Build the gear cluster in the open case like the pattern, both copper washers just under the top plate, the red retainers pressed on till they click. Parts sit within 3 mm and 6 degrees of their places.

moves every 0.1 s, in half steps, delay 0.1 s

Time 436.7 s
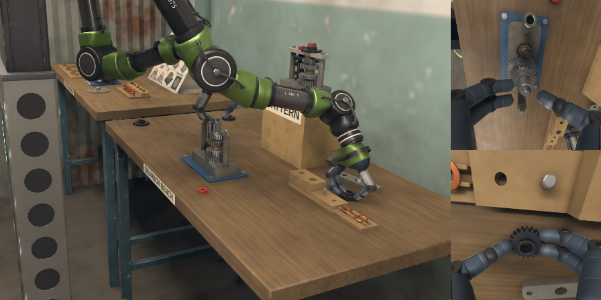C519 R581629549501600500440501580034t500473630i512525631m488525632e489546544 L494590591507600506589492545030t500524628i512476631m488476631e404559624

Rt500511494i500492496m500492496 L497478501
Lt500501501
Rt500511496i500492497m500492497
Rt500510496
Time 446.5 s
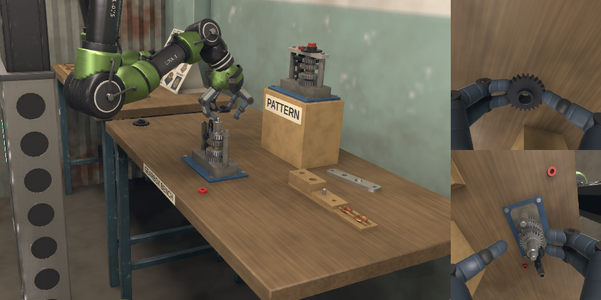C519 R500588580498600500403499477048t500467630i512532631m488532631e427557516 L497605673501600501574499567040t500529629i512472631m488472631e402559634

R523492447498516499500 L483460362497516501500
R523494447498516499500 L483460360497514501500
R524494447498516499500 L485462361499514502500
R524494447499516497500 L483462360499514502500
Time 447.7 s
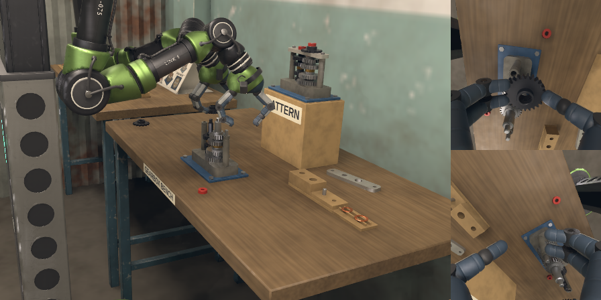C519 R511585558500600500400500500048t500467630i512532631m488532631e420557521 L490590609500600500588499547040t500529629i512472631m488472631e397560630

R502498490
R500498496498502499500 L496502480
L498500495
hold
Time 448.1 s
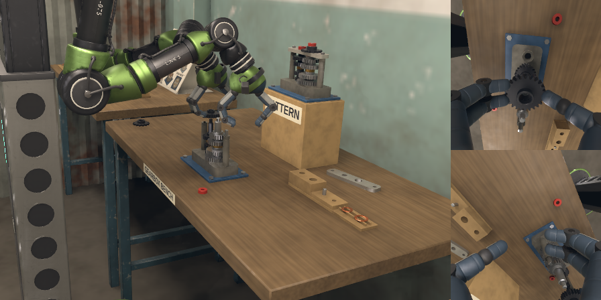C519 R512585556500600500400500502048t500467630i512532631m488532631e420557522 L489591602500600500589500545040t500529629i512472631m488472631e398560629

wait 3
R497498501
L497498501
hold
hold
L497508501501500498500
L497516501
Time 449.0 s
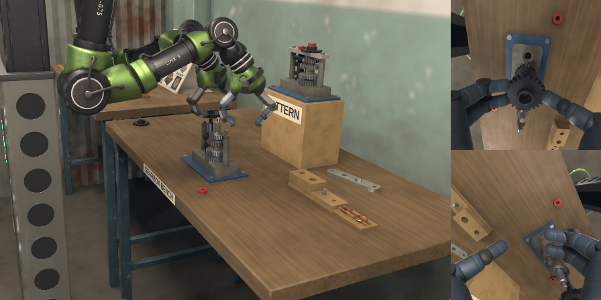C519 R512585556500600500400500502048t500467630i512532631m488532631e420557522 L489591602500600500589500545040t500529629i512472631m488472631e398560629

L496524500
L496530500
L498536499
L498540499
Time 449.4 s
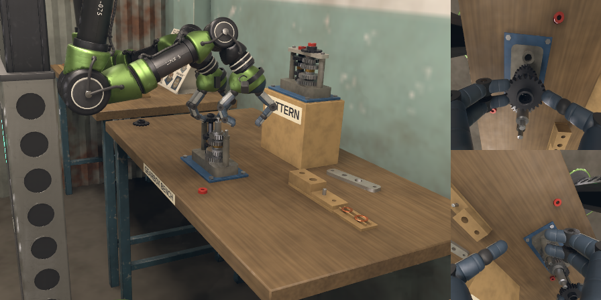C519 R512585556500600500400500502048t500467630i512532631m488532631e420557522 L489596602500600500589500545040t500529629i512472631m488472631e397560630

L497540501
L497536501
L497526501
hold
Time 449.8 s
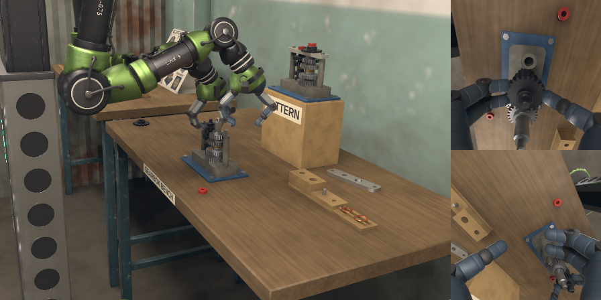C519 R512585556500600500400500502048t500467630i512532631m488532631e420557522 L489602602500600500589500545040t500529629i512472631m488472631e396560630

hold
hold
hold
Lt500495498i500505498m500505498
L498494499t500501500i500501500m500501500
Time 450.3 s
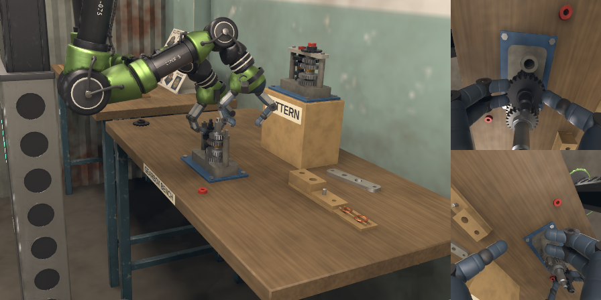C519 R512585556500600500400500502048t500467630i512532631m488532631e420557522 L489603602500600500589500545040t500529629i512472631m488472631e396560630

L498486499t500502500i500498500m500499500
L498476499t500502500i500497500m500497500
L498458499t500503502i500496501m500496501
L497446501i500496502
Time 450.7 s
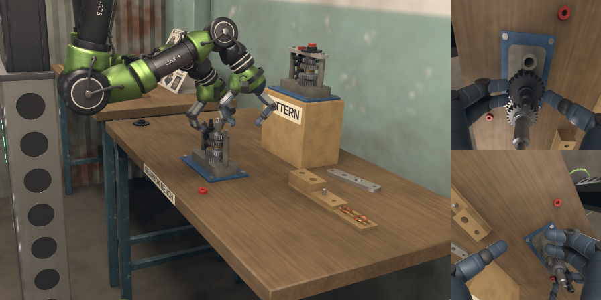C519 R512585556500600500400500502048t500467630i512532631m488532631e420557522 L489601602501600500589500545044t500532629i512470631m488470631e396560630

L497440501
L497444501
L498462499i500499500
L498478499
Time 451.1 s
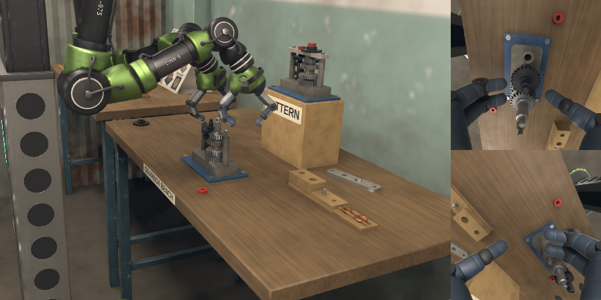C519 R512585556500600500400500502048t500467630i512532631m488532631e420557522 L489592602501600500589499545050t500534631i512467633m488467632e397560629

hold
hold
hold
hold
B500498500
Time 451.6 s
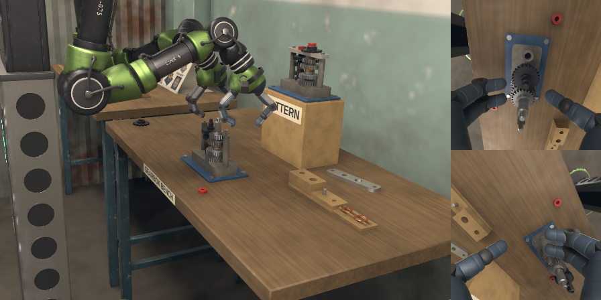C519 R512585556500600500400500502048t500467630i512532631m488532631e420557522 L489590602500600500589500545050t500534631i512467633m488467632e398560629

B500490500
B500479500
B500468500
B500458500
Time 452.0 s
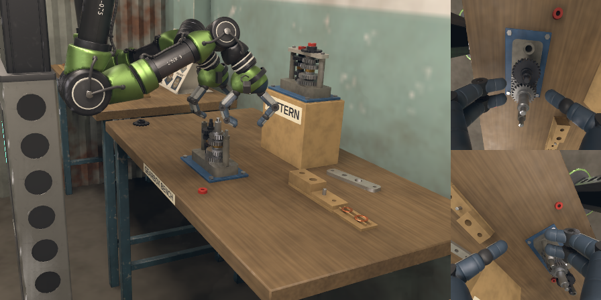C519 R514584553500600499400500502048t500467630i512532631m488532631e422557518 L491590598501600499589500545050t500534631i512467633m488467632e400560625

R502502490 B501449501
B501444501
B501440500
B500439500
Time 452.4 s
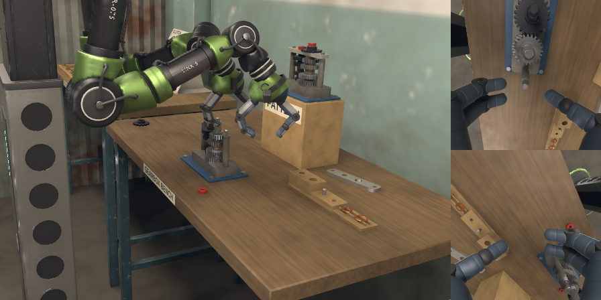C519 R524585531500600500400500502048t500467630i512532631m488532631e431557500 L502591577500600500589500545050t500534631i512467633m488467632e410560607

B500439501
B500442501
B500446500
B500452500
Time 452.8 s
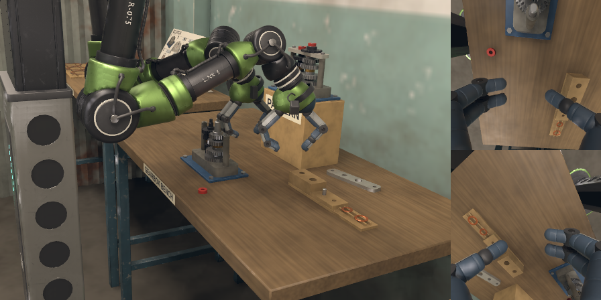C519 R536585508500600500400500502048t500467630i512532631m488532631e443557477 L513591554500600500589500545050t500534631i512467633m488467632e421560584

B501460500
B501471500
B500482500
B500492500
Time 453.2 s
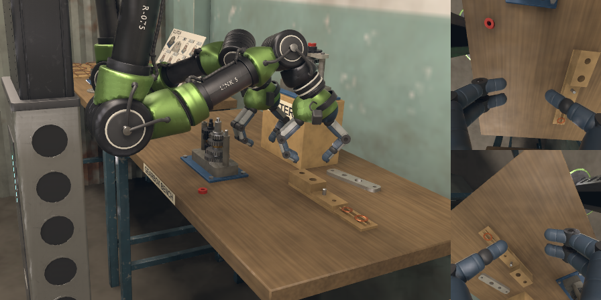C519 R544585494500600500400500502048t500467630i512532631m488532631e452557460 L521591539500600500589500545050t500534631i512467633m488467632e429560567

hold
hold
hold
hold
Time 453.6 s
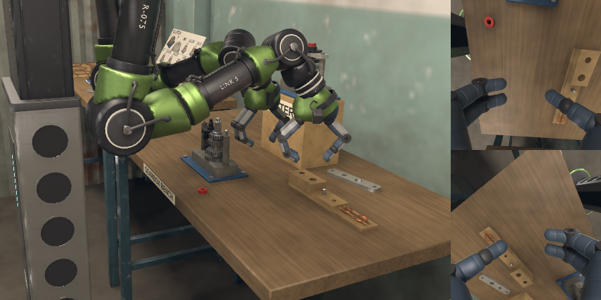C519 R543585495500600500400500502048t500467630i512532631m488532631e452557459 L520590540500600500589500545050t500534631i512467633m488467632e430560566

hold
hold
hold
hold
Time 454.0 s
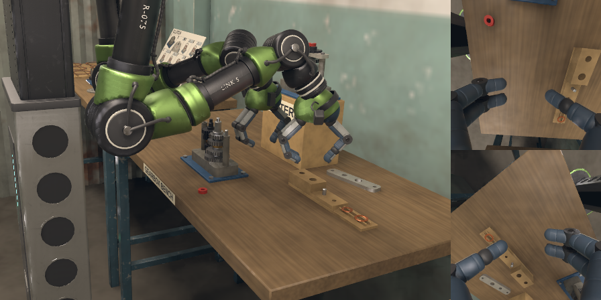C519 R544585494500600500400500502048t500467630i512532631m488532631e452557459 L521591539500600500589500545050t500534631i512467633m488467632e430560566

hold
R497504501 L497504501
R498516499e500518500 L498516499e500518500
R498536499e500536500 L498536499e500536500
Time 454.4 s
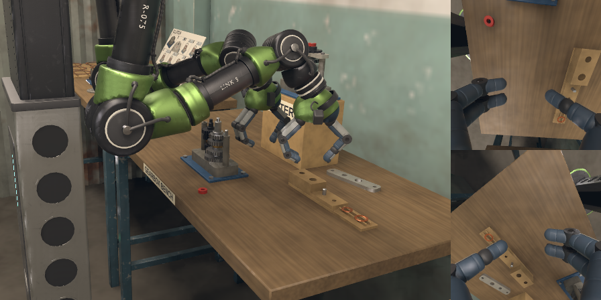C519 R544586494500600500400500502048t500467630i512532631m488532631e452557459 L521591539500600500589500545050t500534631i512467633m488467632e430560566

R498552499e500550500 L498552499e500552500
R497560501e498554499 L497560501e497556501
R497560501e498554499 L497560501e497556501
R497550501e500556500 L497552501e500556500
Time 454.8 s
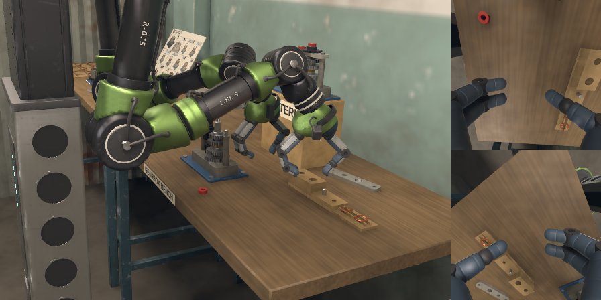C519 R544595494500600500400500502048t500467630i512532631m488532631e452565459 L521600539500600500589500545050t500534631i512467633m488467632e430569566

R498532499e504546502 L498534499e503544499
L498516499
R498504499
hold
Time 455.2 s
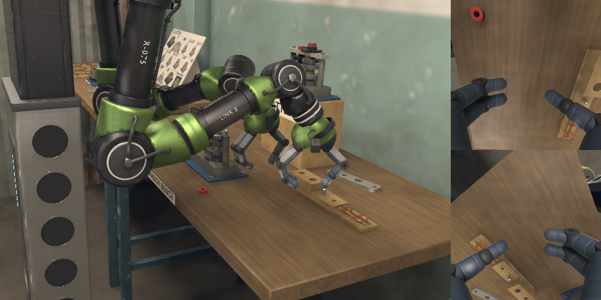C519 R544599494500600500400500502048t500467630i512532631m488532631e452571459 L521605539500600500589500545050t500534631i512467633m488467632e430574566

hold
R502496492500504500500 L520506494500498500500t500494498i500506498m500506499
R506490483500506500500 L546512486500494500500t500494499i500504499m500504499
R514480469500512500500 L580520475500490500500t500497499i500502499m500502499
R519474458500516500500 L603526468500488500500t500496499i500501499m500504499
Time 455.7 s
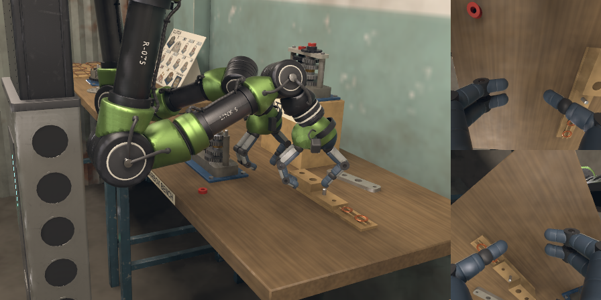C519 R544598493500600500400500504048t500467630i512532631m488532631e452571460 L523606538500600500589500546043t500531630i512470631m488471631e433574565

R524468447500520500500 L618530464500486500500t500494499i500506499m500505499
R527464442500522500500 L623530462500486500500m500505500
R528460440500524500500 L626530461501486498500t500495500m500505500
R526460439500524500500 L626530461501484498500t500499500i500501500m500501500
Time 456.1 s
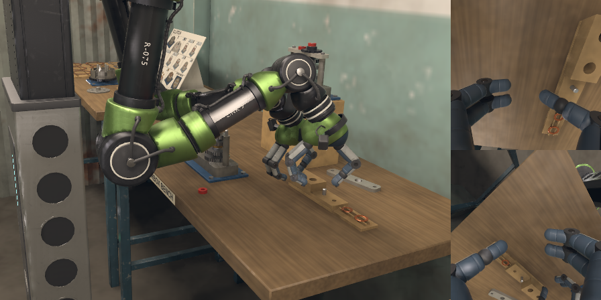C519 R548594485500600500401500513048t500467630i512532631m488532631e455572464 L541610533499600500585500553033t500525629i512474631m488475630e449570558

R524462443498524499500 L624530461499484497500t500495498i500503499m500504499
R523464447498522499500 L621530463499486497500t500499500i500503500m500502500
R518470457498516499500 L606526467499488497500t500497499i500503499m500503499
R512478468500512500500 L582520474499490497500t500501501i500501500m500500501
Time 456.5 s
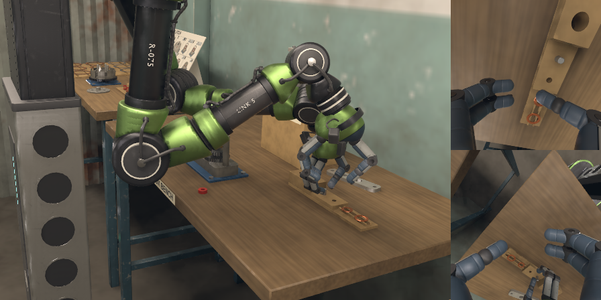C519 R553588476500600500404500526048t500467630i512532631m488532631e461573468 L562616527499600500580500560026t500521628i512477630m488478630e469561550

R507486481 L551510484t500501501
hold
R496496498498502499500
hold
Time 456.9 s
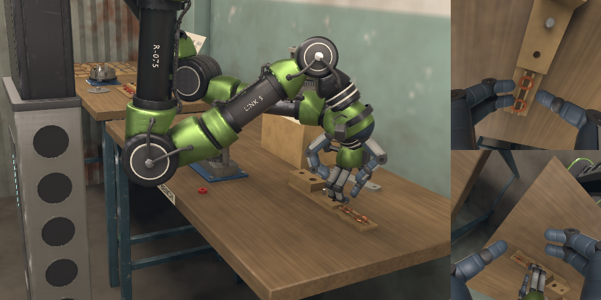C519 R555585472500600501405500531048t500467630i512532631m488532631e464574469 L573619523500600500578500563026t500522629i512478630m488478631e480553545

R497498501
L497500501500500500500
hold
hold
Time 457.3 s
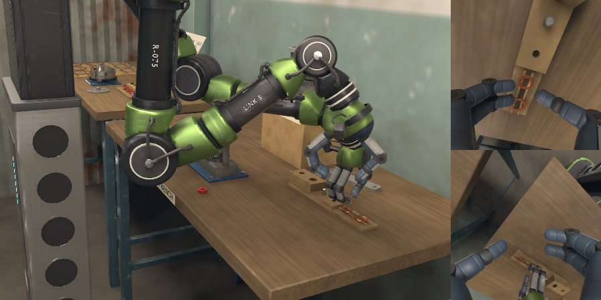C519 R554585472500600500405500532048t500467630i512532631m488532631e464574469 L573618523500600500578500563027t500522630i512478630m488478631e480552545

L497516501
L497532503
L497542503
L497538503
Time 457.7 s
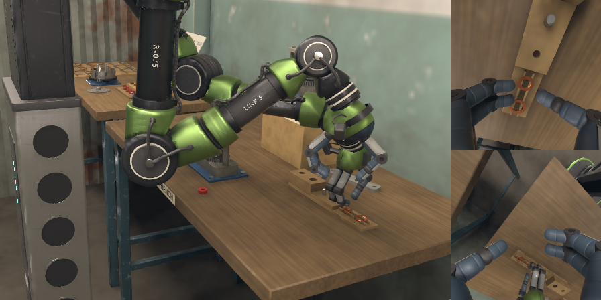C519 R555585471500600500405500532048t500467630i512532631m488532631e464574469 L573621523500600500578500563027t500522630i512478630m488478631e481552545

L497524501
hold
hold
hold
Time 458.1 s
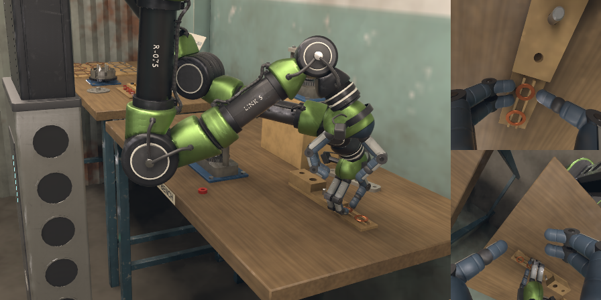C519 R555585471500600500405500532048t500467630i512532631m488532631e464574469 L573626523500600500578500563027t500522630i512478630m488478631e482551545

Lt500496500i500504501m500505500
Lt500495500
Lt500495500i500505501m500506500
Lt500495500i500505500m500506500
Lt500495500i500506500m500501500
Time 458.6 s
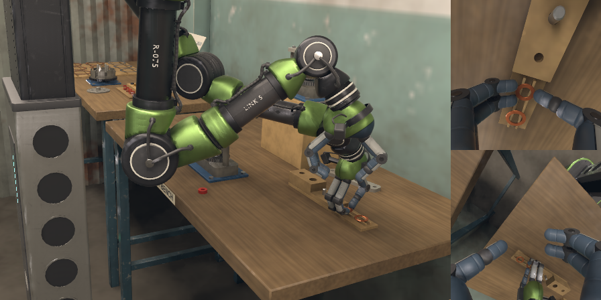C519 R555585471500600500405500532048t500467630i512532631m488532631e464574469 L573626523500600500578500563019t500518630i512482631m488482631e482551545

L497500501t500500499i500506500
Lt500501500i500505500m500500499
Lt500498499i500501499m500504498
Lt500495498i500501498m500505498
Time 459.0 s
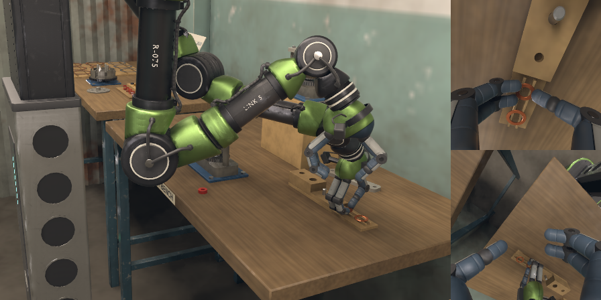C519 R554585471500600500405500532048t500467630i512532631m488532631e464574469 L573626523500600500578500563015t500517629i512486631m488482632e482551545

Li500501498
Lm500505498
Lt500497499i500502499
hold
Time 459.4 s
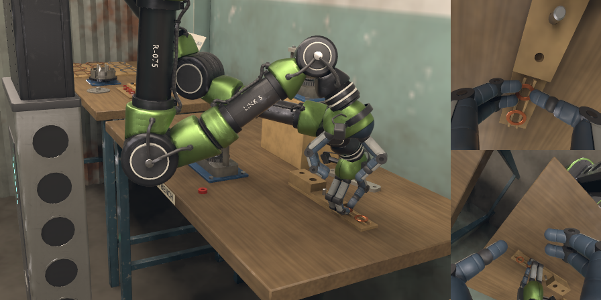C519 R554585471500600500405500532048t500467630i512532631m488532631e464574469 L573626523500600500578500563012t500514628i512486630m488483631e482551545

hold
R501502507500498500500t500505500i500495500m500495500 L499492502
R503506512500496500500 L497484501
R509512519500494500500t500505500i500495500 L495474506
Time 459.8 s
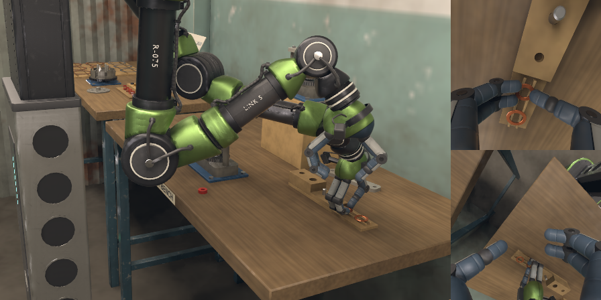C519 R555585472500600500405500532044t500469630i512530631m488530631e464574469 L573626523500600500578500563012t500513628i512486631m488483631e481552545

R511518525500494500500t500501500i500499500m500499500 L485466513500498500500
R514524531500492500500t500504499i500497499m500497499 L465456532500496500500
R516528536500490500500t500502500i500498500m500497500 L444444549500492500500
R521530541501488498500t500504498i500497499m500497499 L425436567500490500500
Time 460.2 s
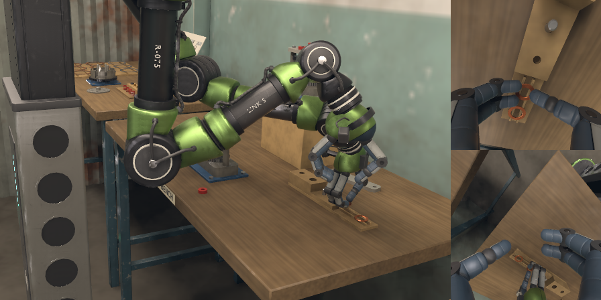C519 R557589476500600500404500528036t500473629i512527630m488527631e465574468 L571620526500600500577500564011t500514629i512486631m488484631e476557548

R522532543500486500500t500501500i500499500m500499500 L414434577500488500500
R522532543501486498500 L407436582500488500500
R522532543500486500500t500499501 L405438586500488500500
R523532541501486498500 L405440586501488503500
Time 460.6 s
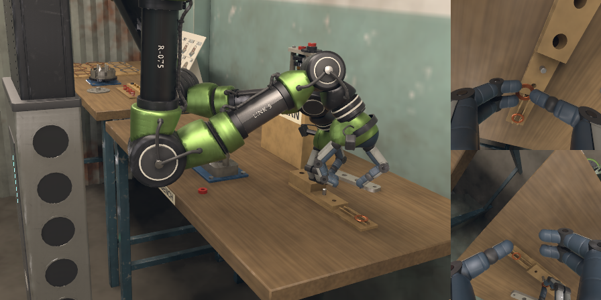C519 R560593482500600500402500521033t500475629i512525630m488525630e467574468 L559611536501600500573500568011t500514629i512486631m488484631e465564554

R524532542500486500500 L405442586501488503500
R524532542501486498500 L404444588501488503500
R522532543500488500500 L402446587502488501500
R522532543501488498500 L401448589502488501500
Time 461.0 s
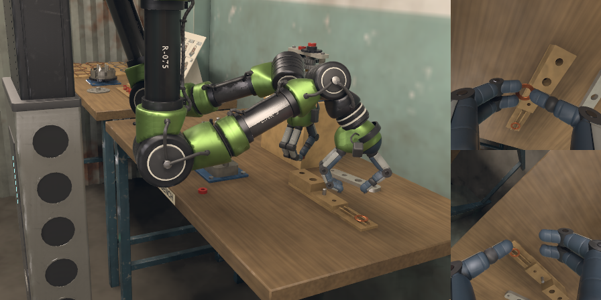C519 R565599488500600500401500514034t500474629i512525630m488525630e470574469 L545601550501600499568500573011t500514629i512486631m488484631e452570561

R522534543500488500500 L401448589502486501500
R523534541500486500500 L401450589501486503500
R524534542500486500500 L401452589501486503500
R524532542501486498500 L401456589501488503500
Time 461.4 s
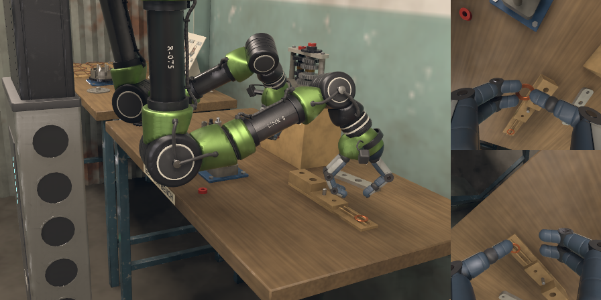C519 R569605496499600499400499506034t500474629i512525630m488525630e475574470 L527592566501600500562500578011t500514629i512486631m488484631e438573567

R524532542503486499500 L401458591502488501500
R523532541503486499500 L401462591502486501500
R523532541501488498500 L398466592500486500500
R521532541500488500500 L398474592500486500500
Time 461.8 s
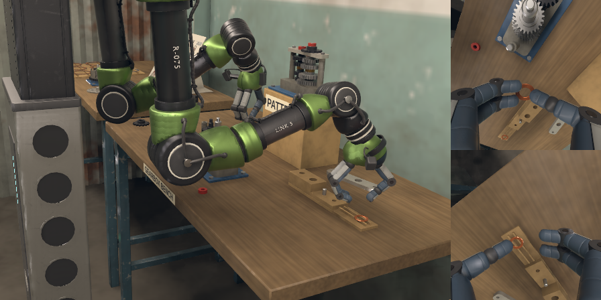C519 R574611503499600500400499498034t500474629i512525630m488525630e478574472 L512585581501600500556500583011t500514629i512486631m488484631e426574569

R522532539500488500500 L398484592502486501500
R521528536500488500500 L402506587502488501500
R517524530501490498500 L413526579501488503500
R513518524501492498500 L434546557
